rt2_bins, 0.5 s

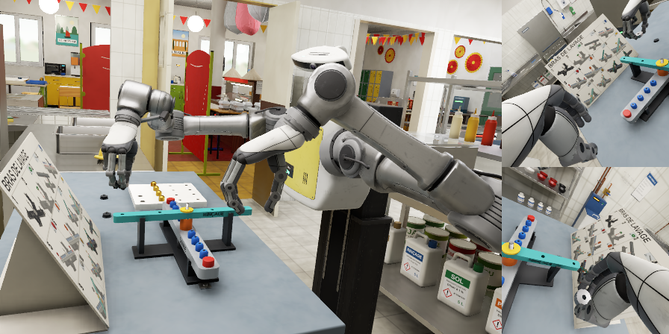R 651 47 150, -1 -1 -100, 48 88 -1, 21, tips 16 33 134, 26 70 135, 7 71 135, -11 47 60. L 467 451 220, 0 0 -100, -97 26 0, 36, tips 14 -24 134, 25 -77 135, 7 -77 135, -11 -77 131. Base. Camera 742 1064 440, -38 -90 -23, -92 37 9

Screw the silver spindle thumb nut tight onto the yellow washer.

0 102 200 132 128 126 157 239 128 128 128 128 128 128 128 128 128 128 128 128 128 128 128 128 128 128 165 128 128 128 128 128 128 128 128 128 128 128 128 128 128 128
